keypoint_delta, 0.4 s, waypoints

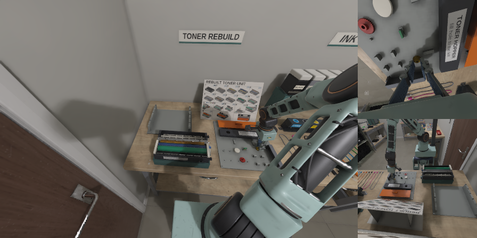R 501 636 404, 28 96 -3, 8 1 100, 20. Base. Camera 1559, 0 70 71, 100 0 0

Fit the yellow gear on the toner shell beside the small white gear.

R500504499501500512499500490 B500500500
